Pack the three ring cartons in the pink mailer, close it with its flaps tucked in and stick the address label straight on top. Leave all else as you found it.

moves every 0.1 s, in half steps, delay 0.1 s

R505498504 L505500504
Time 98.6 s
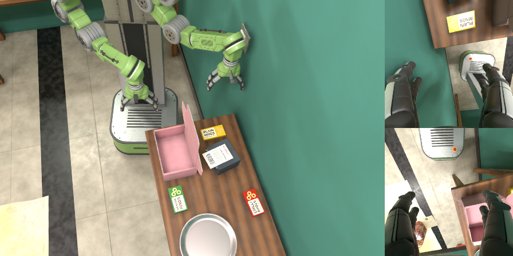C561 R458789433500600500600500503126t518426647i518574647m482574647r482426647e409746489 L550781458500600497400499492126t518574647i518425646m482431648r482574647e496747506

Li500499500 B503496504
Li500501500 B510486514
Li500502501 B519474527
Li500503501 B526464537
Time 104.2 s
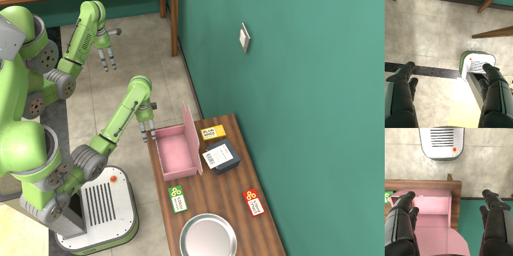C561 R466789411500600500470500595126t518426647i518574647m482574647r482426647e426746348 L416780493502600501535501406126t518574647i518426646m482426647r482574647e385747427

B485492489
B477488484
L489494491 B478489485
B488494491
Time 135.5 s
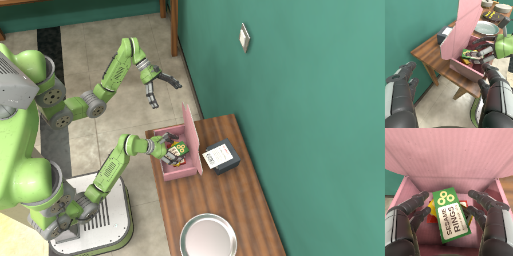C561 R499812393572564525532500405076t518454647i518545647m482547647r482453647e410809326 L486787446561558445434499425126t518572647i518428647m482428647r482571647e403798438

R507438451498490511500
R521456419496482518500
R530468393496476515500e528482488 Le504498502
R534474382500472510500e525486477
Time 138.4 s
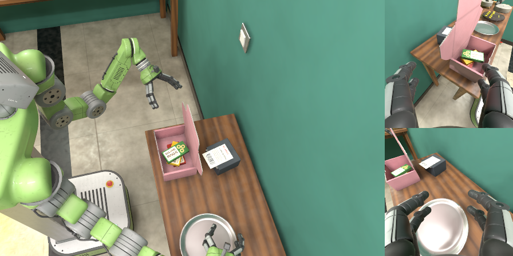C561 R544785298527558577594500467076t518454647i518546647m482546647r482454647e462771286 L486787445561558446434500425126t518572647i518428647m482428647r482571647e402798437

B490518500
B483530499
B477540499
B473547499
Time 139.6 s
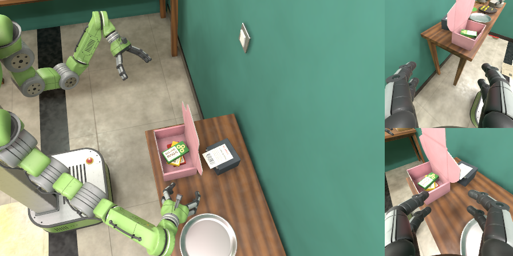C561 R507784336528558577594500466076t518454647i518546647m482546647r482454647e425771322 L449787483561557445433499426126t518572647i518428647m482428647r482571647e367798474

hold
hold
hold
hold
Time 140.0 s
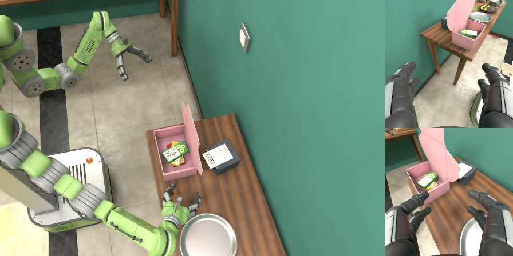C561 R508786334527557577594501466076t518454647i518546647m482546647r482454647e425771323 L450787482560558445433500426126t518572647i518428647m482428647r482571647e366798475

hold
hold
hold
hold
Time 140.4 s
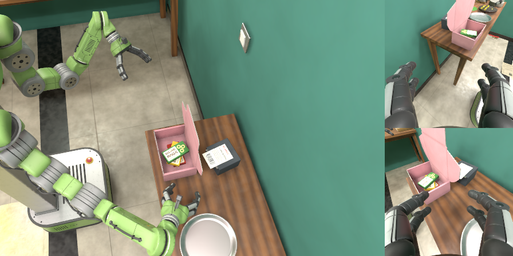C561 R507785335527558577594500466076t518454647i518546647m482546647r482454647e425771323 L450787482561558445433500426126t518572647i518428647m482428647r482571647e366798475

R497498502 L500500497
R510500510503498493500t500506500i500494500m500495500r500506500 L518502484500502500500t500494500i500506500m500506500r500495500
R523502518504498485500t500512500i500489500m500489500r500512500 L543502467500504500500t500488500i500511500m500512500r500489500
R528506522504498485500t500512500i500488500m500489500r500512500 L568506451500506500500t500489500i500511500m500511500
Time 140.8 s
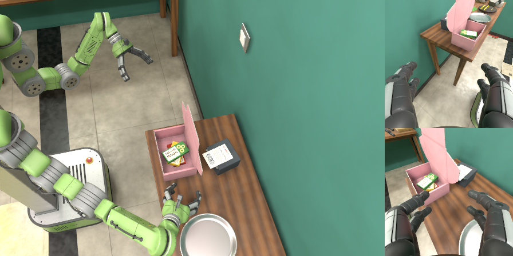C561 R509785336529556578594497467071t518457647i518543647m482544647r482456647e425771323 L453787480560558445432500426122t518569647i518431647m482431647r482569647e367798475

R529506524506498484500t500512500i500488500m500488500r500512500 L585506440499508498500t500491499i500510499m500511499r500490499
R534504527506496481500t500512500i500488500m500488500r500512500 L590506433500508497500t500494499i500511499m500511499r500490499
R539504531507496478500t500512500i500487500m500488500r500512500 L592506432500508497500t500495500i500511500m500511500r500490500
R542506531507496475500t500502499i500497499m500497499r500503499 L592506432500508497500t500495500i500512500m500512500r500488500
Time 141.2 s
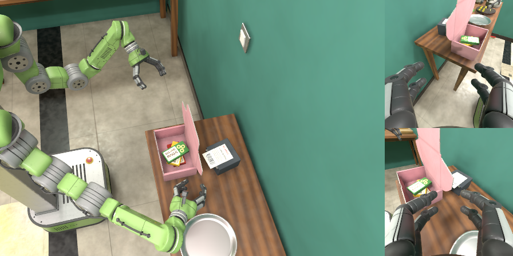C561 R517786342533548581594487469040t518473647i518529647m482530647r482471647e428773324 L472789467556558441428499431095t518557646i518445646m482446646r482555647e378796473

R539508531505498477500t500507498i500488497m500488497r500511497 L592506432500508497500t500493500i500513500m500513500r500488500
R524508527506500484500t500503500i500497500m500495500r500504500 L590506433502506499500t500492500i500512500m500512500r500489500
R509506526503500490500t500505500i500493499m500493499r500507499 L582504436500506500500t500491500i500512500m500512500r500488500
R501508526503498493500t500509498i500486496m500487496r500513497 L562502446500504497500t500492500i500512500m500512500r500488500
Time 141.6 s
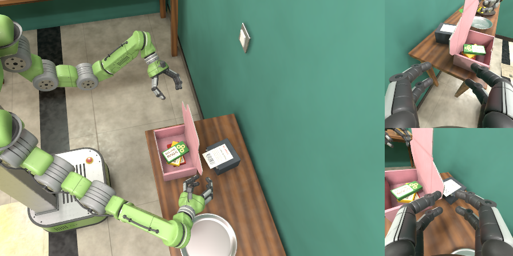C561 R525788348538540584592475471025t518479646i518520646m482521646r482479646e431774327 L493791452552558437423499436073t518549647i518460646m482460646r482542647e392790470

R502506523501498494500t500501500i500498500m500498500r500501500 L540502457500502497500t500491500i500512500m500512500r500488500
R499504516t500498501i500504502m500503502r500497502 L517500476t500491500i500512500m500512500r500488500
R496500505500502497500i500509503 L503498493t500488500i500511500m500510500r500488500
Rt500497501 Lt500488500i500505500m500505500r500494500
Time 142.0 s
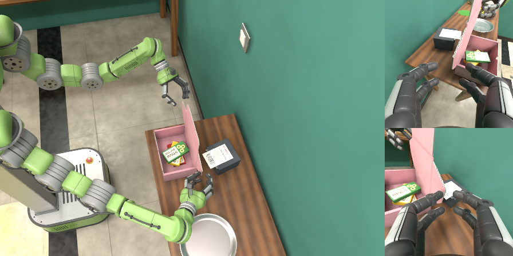C561 R526790352538538584592472471021t518481646i518517646m482518646r482482646e431776329 L501791444551558436422500438048t518538647i518473647m482474647r482528647e400786467

R496498501500500500500m500502500r500498500 Lt500488500i500504500m500504500r500495500
Lt500497500
Lt500496499i500510498m500510498r500490498
Lt500498500i500501500m500501500r500499500
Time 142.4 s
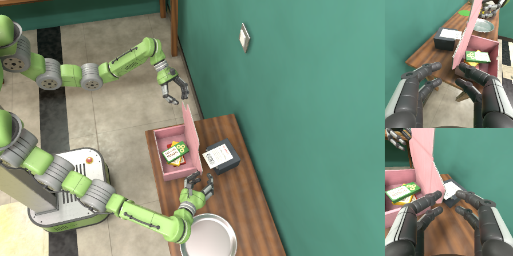C561 R526789352538538584591472471026t518479647i518521647m482521647r482479646e430776329 L501791444551558436422500438032t518527647i518478647m482479647r482522647e399786467

Lt500495500
hold
R495498503 L497498502t500496499i500505498m500505498r500495498
Lt500499500i500499500m500499500r500501500
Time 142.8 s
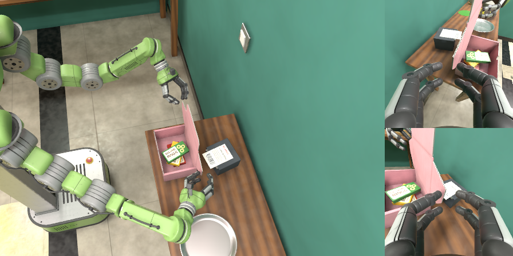C561 R526789352538538584591472471026t518479647i518521647m482521647r482479646e430776329 L501791444551558436422500437026t518522646i518480646m482480646r482520647e399786467

R496498501
L496500501
hold
R494504512t500505500i500495500m500495500r500505500 L497500495t500496500i500504500m500504500r500495500
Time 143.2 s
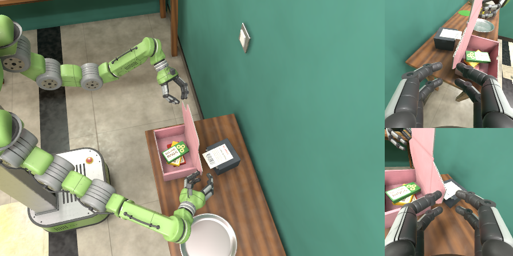C561 R526789352538538584591472471026t518479647i518521647m482521647r482479646e430777329 L501791445551558436422500437026t518521646i518480646m482480646r482520647e399786467

R489512530 L500500486r500495500
R486520542500498500500t500505500i500495500m500495500 L504500478t500495500r500495500
R485524545t500505500i500495500m500495500r500505500 L504500475499500498500t500496500i500504500m500504500r500495500
R485524545t500505500i500495500m500495500r500505500 L503500473t500496500i500504500m500504500r500495500
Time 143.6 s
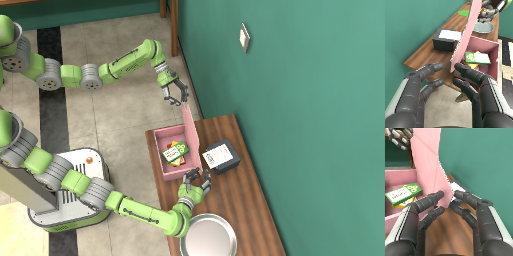C561 R524793358538538584592472471016t518484647i518516647m482516647r482484646e428780332 L502791441551558436422500437017t518517646i518483646m482483646r482516647e400786465

R487522544t500505500i500495500m500495500r500505500 L503500476t500496500i500504500m500504500r500495500
R489516533t500505500i500494500m500495500r500505500 L500498483t500496500i500504500m500504500r500495500
R492506516t500499500i500494500m500495500r500505500 Lt500496500i500504500m500504500r500495500
Rt500499500i500500499m500495500r500499500 L497498500t500496500i500504500m500501500r500495500
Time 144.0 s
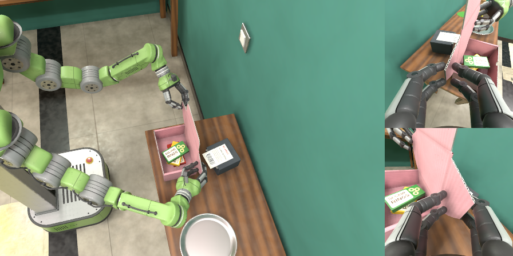C561 R522797366538538584592472472005t518490647i518511647m482511647r482489647e425786337 L503791436551557436422500438008t518512646i518488646m482488646r482510647e400787463

Ri500501499m500495500r500499500 Lt500496500i500504500m500499500r500495500
Rt500504499i500494498m500495498r500505498 Lt500501500i500504500r500496500
Rt500510496i500484494m500487493r500515494 Li500504500
R494500502500508503500t500515493i500477489m500480488r500523489 L490500497500496500500t500496498i500504498m500506498r500495497
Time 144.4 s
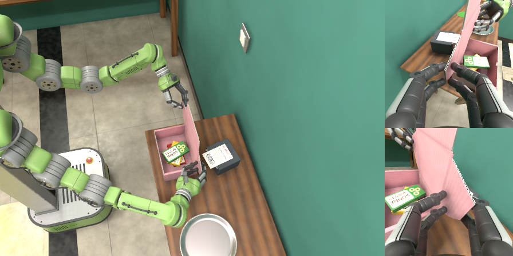C561 R522797366538538585592472472004t518490646i518510646m482507647r482489646e425786337 L503791437551557436422500438003t518510647i518491647m482487646r482505647e400787463

R486500500499524508500t500515493i500477489m500479488r500524488 L477500489500486500500t500488496i500512494m500514495r500487494
R478498503499536513500 L467500484500476500500t500484493i500518490m500520491r500482490
R475498506502542516500i500479489 L465498478500472500500t500485493i500519490
R476496507504542517500m500479488r500521489e471520518 L468498472499472498500t500485492i500521488m500520490r500484490e463538472
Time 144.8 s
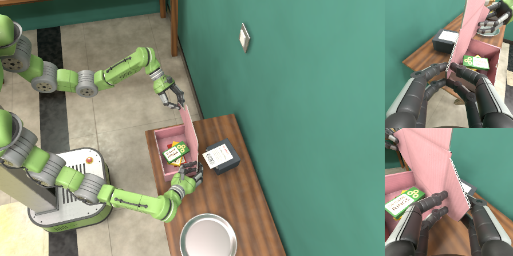C561 R519797366550542576586479454000t518492645i518507646m482507646r482492646e418792340 L498791435559558443431500428000t518508646i518493646m482490645r482499644e395791460

R476496512507542517500e455534530 L470498465499472498500t500486493e484520484
R478498518512540521500 L475500459497468500500e464524467
R479498522519534523500 L478500452499466498500e465520464
R482498523517534517500m500481490r500522488 L484498453499470498500i500521489e476514466
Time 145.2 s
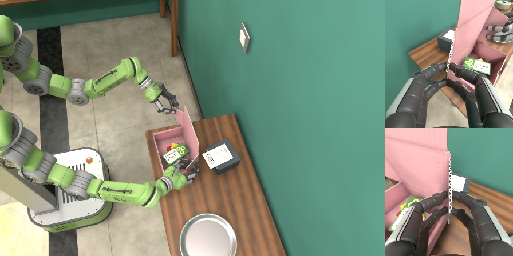C561 R516797367564546561571495429000t518493645i518507645m482505645r482492646e407799346 L493792428570558459449500414000t519506645i518492646m482492645r482500644e385798454

R485502520507540507500 L492498461499478498500t500490495e489508474
R488500521500544500500 L496500471499484498500e496504481
R489500520497544500500 L497500475500488497500e498502484
R488500518501538494500 L496502473500490497500e498502484
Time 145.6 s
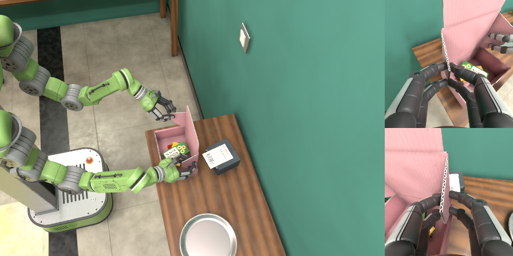C561 R513797370578546542546503411000t518493646i518506645m482505645r482492646e397803352 L492792422576558471465499406000t519504645i518490646m482493644r482504645e381800448

R483504514511526487500m500482491e480510514 L495506465502492499500e500504483
R481508511515512480500 L488512462502496499500
R479514505512504469500 L479518471t499488493r500477487
R480518502508500463500 L474524481
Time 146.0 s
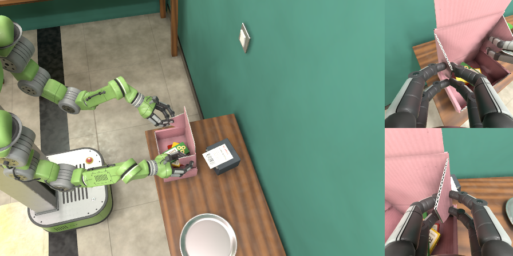C561 R511798371589534531530506405000t518493646i518507645m482505645r482492646e386808355 L490793416579557476472500404001t519506646i518488647m482496643r482506647e379802444

R480520499505498462500m500483492r500523487 L475528486
R483520500503498463500 L476530490
R484520499501500463500 L477532492
R489516495498502472500 L483526493
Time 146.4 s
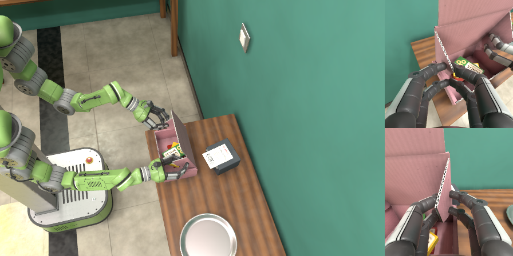C561 R508801370595508531531501405000t519493646i518507645m482505644r482491646e374814356 L484798415579556477472500404002t518507646i518489646m482495643r482505647e373805444

R495510496498502487500
Rt500512493m500484492
hold
hold
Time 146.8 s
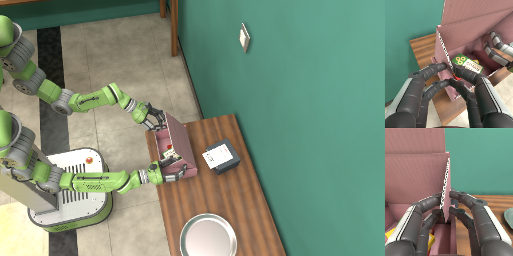C561 R507802369595499530530498405000t519493645i518507645m482505645r482492646e370816356 L483800415579556476471500404001t518507646i518489646m482495643r482505647e370806445

Rt500519489i500470482m500475486r500532479 L499504496t500490494i500521490m500511494r500482489
Rt500521487i500468479m500473483r500534476 L498504497t500504498i500504496m500495500r500500496
Ri500467479m500472483r500535476 L498502497t500517500i500484500m500478503r500521500
L498500497t500522501i500476501m500472504r500529501
Lt500523501i500473501
L492496503i500482501m500487501
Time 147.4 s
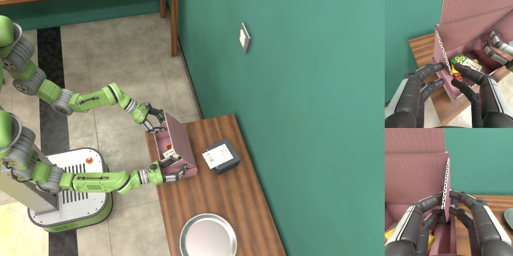C561 R507802369595499530530498405000t519494645i518506645m482505644r482492646e370816356 L483800414579557476470500405026t518521646i518479646m482479646r482519646e370806445

L473486510t500506500i500494500
L456474517500502500500i500501500
L458464530500512500500
Rm500473484 L475456545500524500500
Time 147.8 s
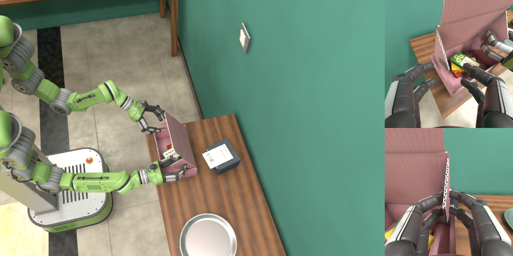C561 R507802369595499530530498405000t519493645i518506645m482505644r482492646e370816356 L478797416578557475469500405055t518534646i518463647m482466647r482533647e367807446

R497502502499500498500 L500448559500536503500
L519440565500548503500
L534434554501552502500
L545432536502552503500e616422550
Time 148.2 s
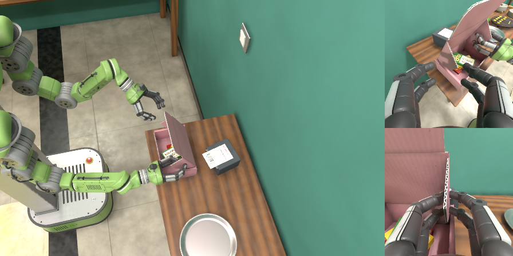C561 R507802370595499530530497405000t519493645i518506645m482505645r482492646e370816356 L476786427569557456446499416052t518534647i518465646m482466647r482534647e375801453

L558430513502552506500e627404540
L567430494503552508500e628386529
L568432479504548509500e618374514
Re507498500 L567438467503542510500e603364503
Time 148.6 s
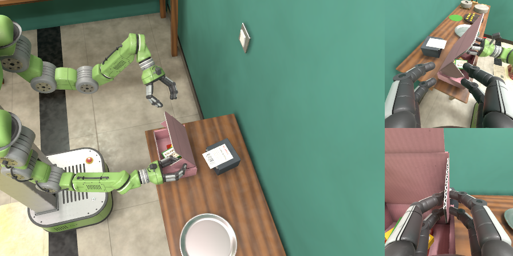C561 R507802370595499530530497405000t519493645i518506645m482505645r482492646e370815356 L488771430544561434418498443052t518534647i518465646m482466647r482534647e400781461

Rt500522486m500474485r500535475 L558450447500532507500
L546466426499522506500
L533484405501510504500
L524498389501498504500
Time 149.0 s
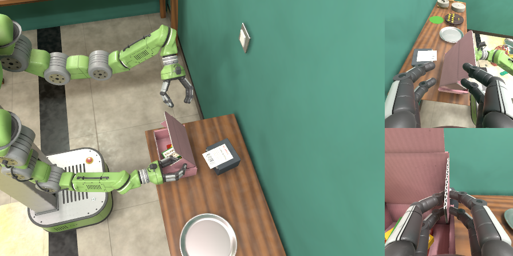C561 R507802370595499530530497405000t519494645i518506645m482505645r482493646e370815356 L501761419521563425406492467052t518534647i518465646m482466647r482534647e418755459

L520506383498492504500
L518508384498492504500
L514508399498492504500
L509506423498492501500
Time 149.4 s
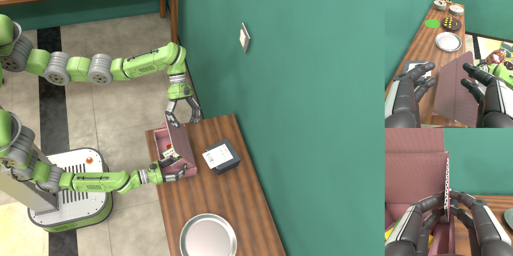C561 R507802370595499530530497405000t519494645i518506645m482505645r482493645e370815356 L507761395519564425407487466052t518534647i518465646m482466647r482534647e422748446

L503506456
L500504483
hold
hold
